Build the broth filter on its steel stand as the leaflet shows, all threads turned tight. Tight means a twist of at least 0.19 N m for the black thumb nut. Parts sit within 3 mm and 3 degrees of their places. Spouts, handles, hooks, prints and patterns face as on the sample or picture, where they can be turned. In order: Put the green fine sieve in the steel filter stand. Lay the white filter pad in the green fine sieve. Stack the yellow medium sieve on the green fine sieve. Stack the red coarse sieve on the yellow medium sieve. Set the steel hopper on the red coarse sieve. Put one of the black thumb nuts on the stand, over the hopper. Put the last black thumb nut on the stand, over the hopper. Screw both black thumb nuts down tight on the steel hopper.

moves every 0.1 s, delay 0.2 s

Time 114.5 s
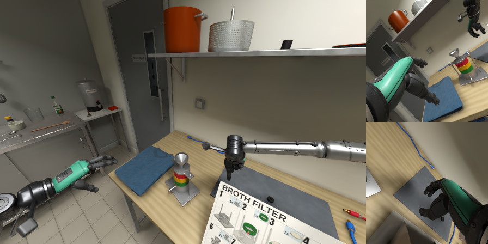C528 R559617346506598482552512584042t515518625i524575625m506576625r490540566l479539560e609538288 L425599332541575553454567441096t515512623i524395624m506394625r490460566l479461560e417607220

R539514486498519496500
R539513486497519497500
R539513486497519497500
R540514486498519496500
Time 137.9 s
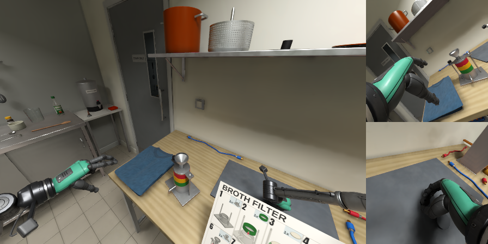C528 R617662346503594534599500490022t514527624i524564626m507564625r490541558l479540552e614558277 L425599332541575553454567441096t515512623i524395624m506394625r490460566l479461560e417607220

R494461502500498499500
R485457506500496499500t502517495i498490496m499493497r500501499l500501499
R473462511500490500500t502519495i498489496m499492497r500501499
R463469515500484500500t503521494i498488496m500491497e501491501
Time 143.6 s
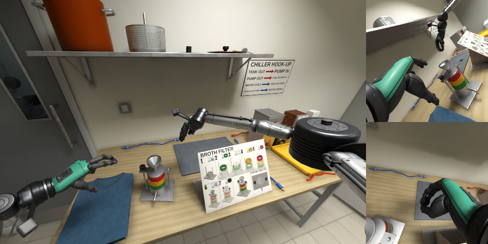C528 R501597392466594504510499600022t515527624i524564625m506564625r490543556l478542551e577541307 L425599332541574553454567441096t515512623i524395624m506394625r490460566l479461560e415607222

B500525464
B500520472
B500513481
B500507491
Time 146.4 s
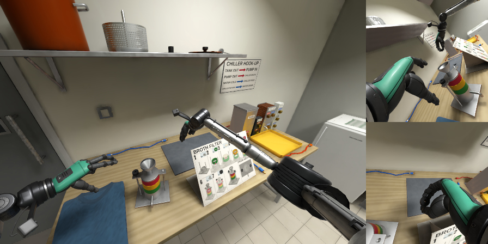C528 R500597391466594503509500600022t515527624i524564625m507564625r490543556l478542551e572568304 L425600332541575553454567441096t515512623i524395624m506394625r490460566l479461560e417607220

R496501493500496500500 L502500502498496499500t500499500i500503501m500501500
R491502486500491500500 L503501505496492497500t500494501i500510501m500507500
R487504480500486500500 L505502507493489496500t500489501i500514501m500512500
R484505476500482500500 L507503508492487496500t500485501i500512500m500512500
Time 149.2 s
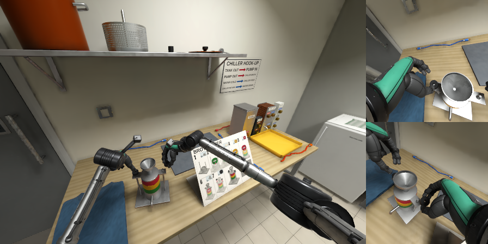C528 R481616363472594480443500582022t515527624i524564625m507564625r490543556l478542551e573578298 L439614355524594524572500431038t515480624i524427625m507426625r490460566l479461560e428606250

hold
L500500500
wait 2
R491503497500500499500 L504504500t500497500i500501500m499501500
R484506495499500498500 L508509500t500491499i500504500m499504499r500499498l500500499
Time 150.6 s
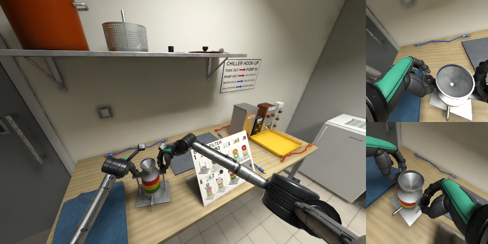C528 R476621361475595480443503582022t515527624i524564625m507564625r490543556l478542551e568579299 L441623355524594524572500430035t515478624i524428625m506429625r490460566l479461560e429607248

hold
hold
R500501500500501500500t502514496i498491497m499496499 L500499500500501500500t500495500i500504500m500505500
R500503500t501514497
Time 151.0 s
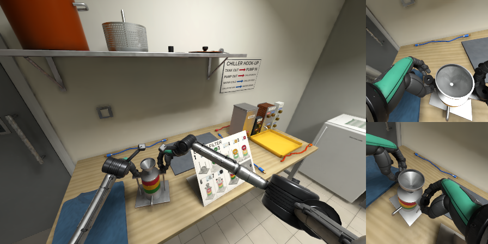C528 R476621361475595480443503582022t515527624i524564625m507564625r490543556l478542551e568579299 L441623355524594524572500431035t515478624i524428625m506429625r490460566l479461560e429607248

R500504500500502500500t501513497 L500500500501502500500t500495500i500505500m500505500
R500504500500503500500i499491498 L500500500501503500500t500501500i500505500m500504500
R500502499500505500500i499492498m500497499 L499500500500508500500t500497500i500501500m500501500r500500499l500500499
R500501499499509500500 L499500500500515501500t500492498i500501499m500502498r500500498l500500498
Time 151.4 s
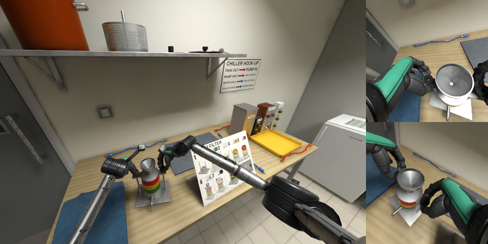C528 R475623362474595480445503584022t515526624i524563625m506564625r490543556l478542551e568580298 L441623355525594524570500428026t515475625i524434625m506434626r490460566l479461560e428607247

R500501499499515500500t502515496i498491497m500496498 L499500501500526501500t500490498i499501499m500503498r500500497l501500497
R501501498500521500500t502517496i498490497m500494498e503505496 L498500501500535500500i499502499m500504498r500500497l501499497
R501501498500526500500t503517495 L498500502500543500500t500490497i499503499m500505498r500500497
R500501498499529500500 L498500503500548500500t500489497i500504499m499506498r500500497l501499498
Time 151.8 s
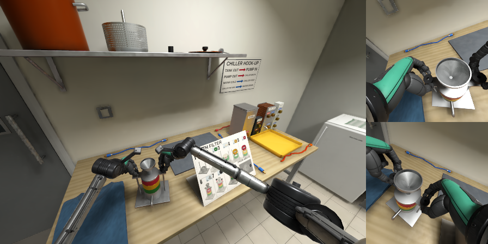C528 R476623361471595486465503593022t515527624i523564626m506564625r490543556l478542551e569581297 L442623355531594514540500408023t516473624i523435625m507434625r490460563l479461557e419605247

R500502498499531500500t502516496 L499500504500551500500t500487497i500505499m499507498r500500497l500500498
R500502498499530500500 L499500505500550500500t500486496r500500497l500500498
R499501498499526500500 L500500504500544500500m500507498r500500497l500500498
R499502499499521500500t502515496m500495498 L501499504500535500500l500499498
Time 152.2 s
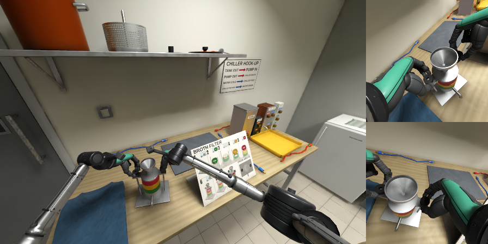C528 R476623361467594500508503600022t515527624i523564626m506564625r490543556l478542551e564586295 L441623355532594489469500405022t516472624i524436624m506435624r490460560l479460554e409594257

R499502499500513499500 L502499503501521500500t499485496r500499498l500499498
Rt502513496i499491497
Rm500496499
R500501500499499500500 Lt498485496m500505498r499499499l500499499
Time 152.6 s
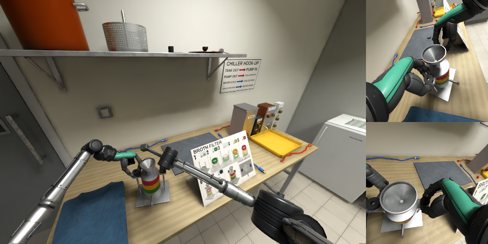C528 R476622361468595508529502596022t515527624i524564626m507564625r490543556l478542551e559587294 L441623355527594480439501420022t516473624i524436624m506436625r491459557l478459552e410589265

Rt502516496i498489497m500494498
hold
Rt501510498i499493498m500496499 Lt499483495i499504499m500506498r500498499
Rt500503499i500497499m500499500 Lt499482495m500507498
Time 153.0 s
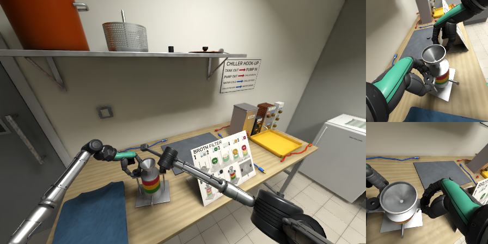C528 R476622361468595507528502596022t515527624i524564626m507564625r490543556l478542551e559587294 L441623355527594480439501420022t516473624i524436624m506436625r490458556l478458551e410589265

R499501500500496500500t500499500i500501500m500501500 Li499505499
R500501501500487501500t500499500i500501500m500501500e513495502 Lt499482494
R500500501501478501500t500498500i500502500m500502500 Lm499507497
R501500502502468501500t500498500i500502500m500502500
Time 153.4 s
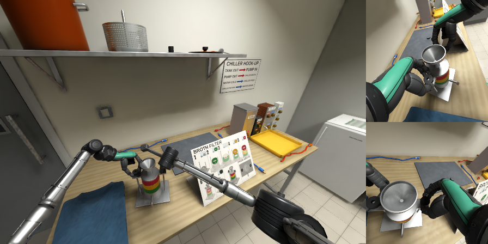C528 R476623361467594504520502598025t515526624i524566626m507566625r490543556l478542551e562587294 L442623355527594480440501420022t515473624i523436625m507435625r490457556l478458551e410589265

R500499503502463501500t500496500i500506500m500506500r500499501l500499501
R500498504502466501500t500497500m500506500r500500503l500500503
R500498504502473501500m500504500r500499504l500499504
R500499503501484501500m500501500l501497504
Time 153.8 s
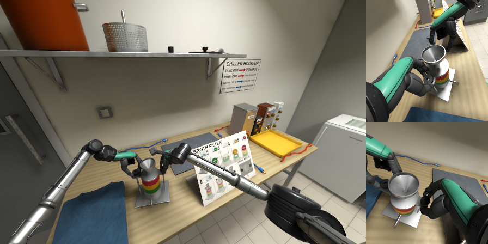C528 R476623361468594490471500596034t515522624i524571626m507571625r490543557l478541552e570582296 L441623355527594480440501420022t515473624i523437625m506436625r490457556l478458551e410589265

Rr500497504l501498505
Rr500498504
Rr500498503
R499500501r500500502l500500502
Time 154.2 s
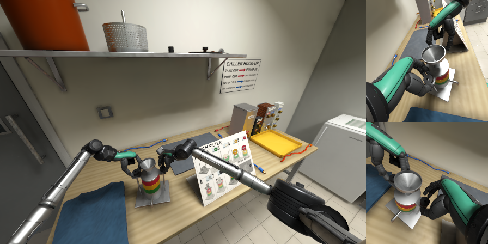C528 R476622362469594486458499591036t514522624i524572626m507573625r490540563l479539558e571581297 L442623355527594480439501420022t515473624i523437625m506436625r490457556l478458551e410589265

R491500503r500500502
R483501506
R481501510
R485500515500500500500
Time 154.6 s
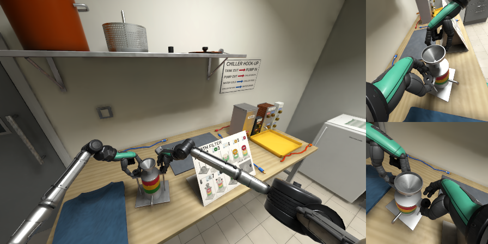C528 R472623363469594486458500591038t514519624i524572626m507573625r490540565l478539560e567581298 L441623355527594480440501420022t515473624i523437625m506436625r490457556l478458551e410589265

R493500519t500505500i499499500
R502500521
R513501518t498505500
R520502511t496502500
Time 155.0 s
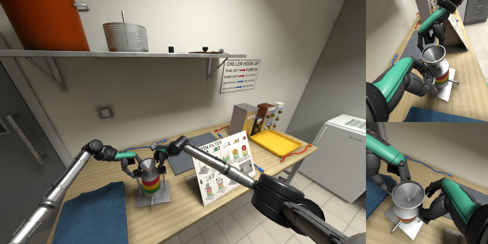C528 R468622370469594486458500591035t518522625i524572626m507573625r490540566l478539560e560578301 L442623356527594480439501420022t515472624i523437625m506435625r490457556l478458551e410589266

R522502502e518499499
R520502493t495497500
R513501486t497495500
R505500483t499494500
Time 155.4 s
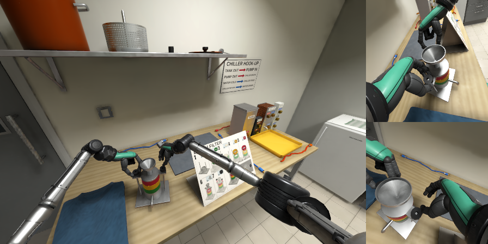C528 R476623371469594486458500591030t514527624i523571626m507573625r490540566l478539560e566578300 L442623355527594480439501420022t515473624i523437625m506436625r490457556l478458551e410589265

R497500483t501496500
R490500485
R484501491t503498501
R481500499t504499501
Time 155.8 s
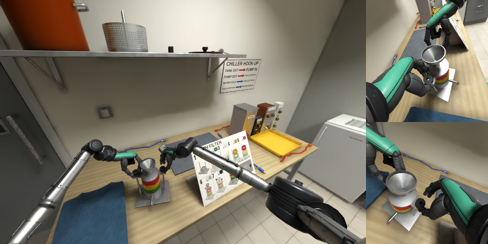C528 R476623364469594486458499591036t512521624i523571626m507573625r490540566l478539560e570580298 L441623355527594480440501420022t515473624i523437625m506436625r490457556l478458551e410589265

R482500507 L500500502
R486500514t503503500
R493500519t502505499
R502500521t500506499
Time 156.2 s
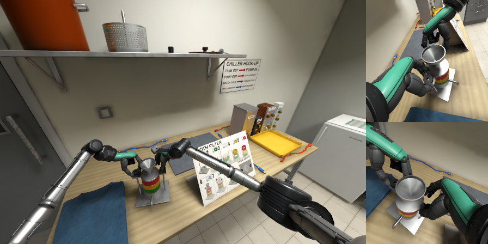C528 R469623365469594486458500591040t516517625i523571626m507573625r490540566l478539560e562580299 L442623356527594480439501420022t515473624i523437625m506436625r490457556l478458551e410589266

R512501518t498506499
R520502511t496503500
R522502502t495500500
R520502493t495497500
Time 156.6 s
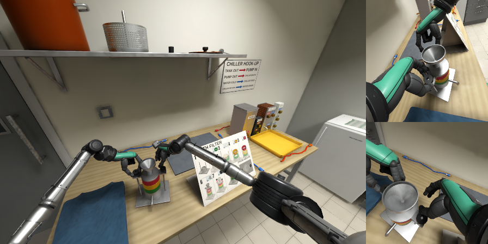C528 R472623372469594486458500591031t519526624i523571626m507573625r490540566l478539560e561578301 L442623355528594480439501420022t515472624i523437625m506435625r490457556l478458551e410589265

R513501486t496495501
R506501483t498493501
R497500483
R489501485t501495501e501501499
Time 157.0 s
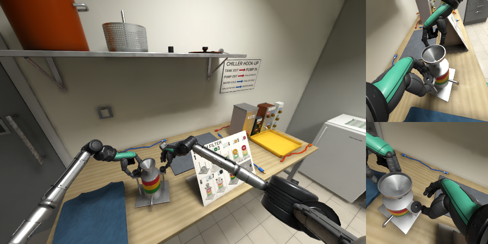C528 R478623367469594486458499591032t512525624i523571626m507573625r490540566l478539560e569580298 L441623355527594480439501420022t515473624i523437625m506435625r490457556l478458551e410589265

R483500491t503496500 Lt499482495i500505498m500506498
R481500499t504498500
R482500507t504501500
R486500514t503503500
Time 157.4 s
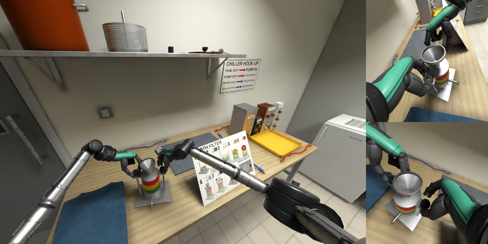C528 R472623363469594486458500591040t513517624i523571626m507573625r490540566l478539560e566580298 L441623355527594480440501420022t514472624i524437624m506435625r490457556l478458551e410589265

R494500519t502505500
R502500521t501506500
R512501517t498506499
R520501511t496504499
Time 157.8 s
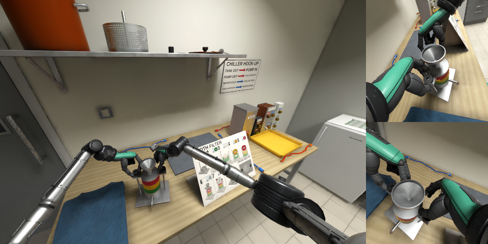C528 R468623370468594486458500591037t520520625i523571626m507573625r490540566l478539560e560578301 L442623356527594480439501420022t514472624i524436624m506435625r490457556l478458551e410589266

R522502502t494501500
R520502494t494497501
R514502486t496495501
R506501482t498494501
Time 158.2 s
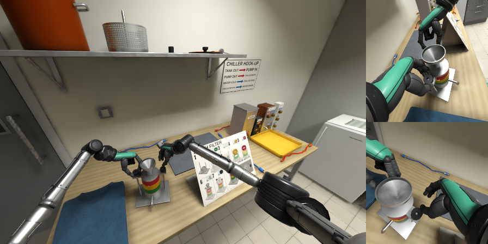C528 R476623371469594486458499591029t514527624i523571626m507573625r490540566l478539560e565579299 L441623355527594480439501420022t514472624i524437624m506435625r490457556l478458551e410589265

R498500481t500494501
R494500483t502494501
R494500489t503496500
Rt503499500
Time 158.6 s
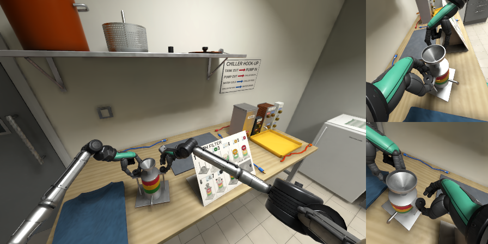C528 R476623363469594486458499591036t512521625i523571626m507573625r490540566l478539560e570581297 L441623355527594480440501420022t514472624i524437624m506435625r490457556l478458551e410589265

Rt502501500
R500500500t501502500
hold
hold
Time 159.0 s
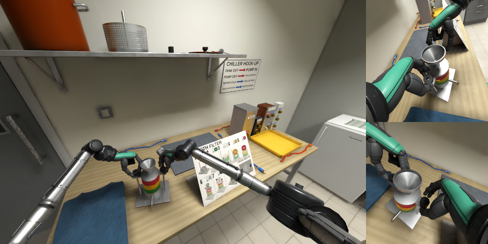C528 R476623362469594486458499591036t515521625i523571626m507573625r490540566l478539560e570582297 L441623355527594480439501420022t514472624i524437624m506435625r490457556l478458551e410589265

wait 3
R500500502
Lt501483495i498506498
R500500501
hold
hold
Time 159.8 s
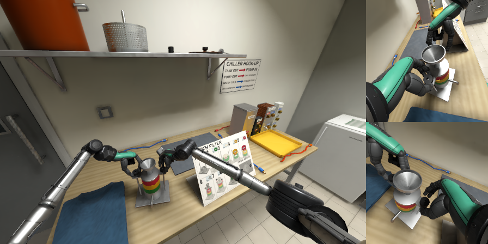C528 R476623362469594486458500591036t515521625i523571626m507573625r490540566l478539560e570581297 L441623355527594480439501420022t515472624i523437624m506435625r490457556l478458551e410589265

R491501503
R482501506
R480500510
R485500514
